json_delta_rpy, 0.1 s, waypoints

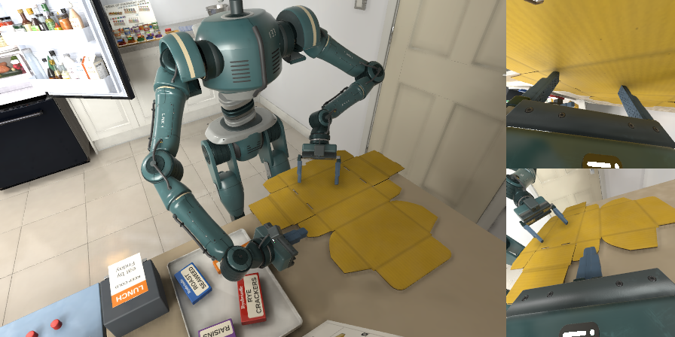R 517 -138 908, -7 96 -28, 100 5 -5, 0. L 362 59 878, 52 -47 -71, 68 74 2, 110. Base. Camera 866 -446 1513, -69 36 -63, 52 85 -8

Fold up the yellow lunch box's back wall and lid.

{"right": {"position": {"x": 0.0, "y": 0.2, "z": -0.5}, "rotation": {"roll": -0.4, "pitch": -0.3, "yaw": 0.3}}, "left": {"position": {"x": -2.8, "y": 0.4, "z": -7.0}, "rotation": {"roll": 0.6, "pitch": -10.4, "yaw": -0.1}}, "base": {"forward": 0.4, "left": -0.2, "turn_left": 0.0}}
